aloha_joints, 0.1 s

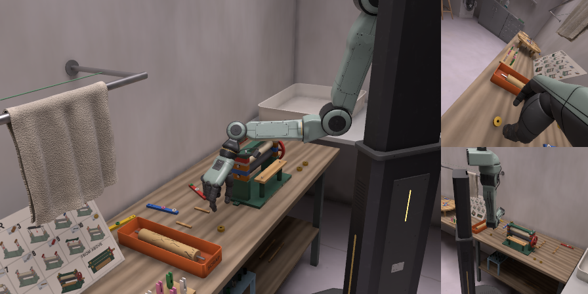R joints -66 7 81 32 -68 -62, 176 485 114, 0 -1 -100, -51 86 -1, 31, tips 19 22 149, 20 91 150, 8 52 89, -13 48 80. Torso joints 829. Base. Camera -1041 852 866, 88 -27 -39, -31 -95 -3
[-1.150, 0.127, 1.406, 0.554, -1.189, -1.076, 0.27, 0.019, 0.022, 0.149, 0.020, 0.091, 0.150, 0.008, 0.052, 0.089, -0.013, 0.048, 0.080, 0.829, 0.000, 0.000, 0.000]

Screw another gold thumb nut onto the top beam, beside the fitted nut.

[-1.149, 0.188, 1.190, 0.626, -1.115, -1.278, 0.27, 0.019, 0.023, 0.149, 0.019, 0.091, 0.150, 0.008, 0.052, 0.089, -0.013, 0.048, 0.080, 0.829, 0.000, 0.000, -0.001]
